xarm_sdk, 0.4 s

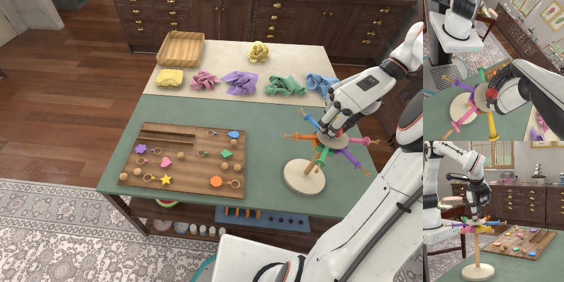R 533 -105 1087, 1 1 -100, -54 84 0, 26, tips 22 43 176, 34 91 177, 8 89 177, -14 61 80, -31 60 72. Base. Camera 15 174 1588, 60 15 -79, 25 -97 0
arm.set_servo_cartesian([532.6, -105.3, 1087.3, 179.9, 0.6, -147.1])
arm.set_gripper_position(165)
arm.move_thumb(21.8, 42.6, 176.2)
arm.move_index(33.7, 91.4, 177.4)
arm.move_middle(8.4, 89.3, 177.0)
arm.move_ring(-14.3, 60.7, 79.6)
arm.move_little(-31.3, 59.6, 72.4)
base.move(0.0, 0.0, 0.0)

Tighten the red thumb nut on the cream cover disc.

arm.set_servo_cartesian([533.4, -104.1, 1086.6, 180.3, 0.7, -121.0])
arm.set_gripper_position(214)
arm.move_thumb(21.8, 39.0, 176.2)
arm.move_index(33.8, 96.0, 177.4)
arm.move_middle(8.4, 93.3, 177.0)
arm.move_ring(-14.8, 60.7, 79.0)
arm.move_little(-30.8, 59.5, 72.5)
base.move(-0.1, 0.0, 0.0)
